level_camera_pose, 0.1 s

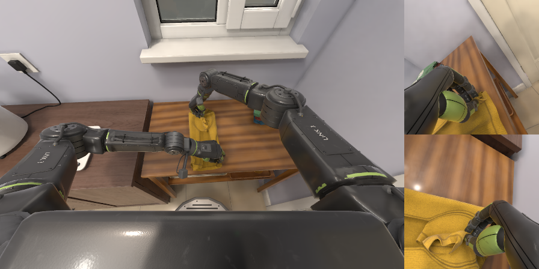R -3 561 476, 34 94 -9, -89 35 29, 0, tips 16 43 122, 21 57 125, 4 55 124, -13 52 122, -28 55 110. L 61 570 227, 27 96 4, -96 28 -8, 0, tips 16 -43 122, 21 -58 125, 4 -55 124, -12 -54 122, -28 -55 109. Base. Head 0 57. Camera 598, 0 84 54, 100 0 0
R499640369534594491411535529000t500500500i500500500m500500500r500500500l500500500 L515643307527596504404528492000t500500500i500500500m500500500r500500500l500500500 B500500500 E500500

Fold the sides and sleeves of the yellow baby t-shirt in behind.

R498641369531595492409532528000t500502500i500496499m500501501r500503500l500502500 L514643307524597504403524492000t500499500i500504499m500499501r500498500l500498500
